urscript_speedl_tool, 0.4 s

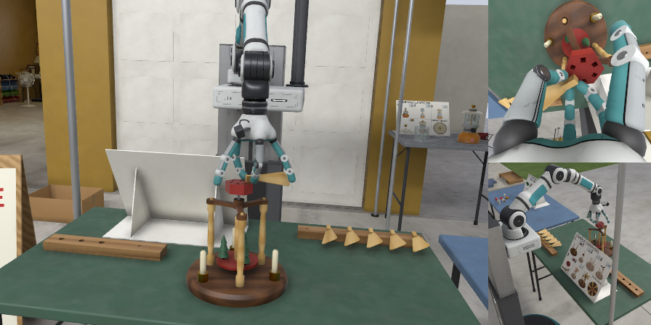R 26 263 1018, -1 100 -2, -29 2 96, 21, tips 0 -18 146, 90 -29 145, 11 16 146, -11 15 146, -91 -29 145. Base. Camera 529, 1 22 98, 100 -3 0

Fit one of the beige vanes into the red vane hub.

speedl(in_tool([-0.001, 0.006, -0.035, 0.00, 0.00, 0.00]), a=5)
rq_move(219)
set_thumb([0.000, -0.004, 0.001])
set_index([0.013, -0.005, -0.006])
set_middle([0.000, 0.000, 0.000])
set_ring([-0.001, 0.003, 0.000])
set_little([-0.014, -0.005, -0.008])
set_base([0.000, 0.000, 0.000])
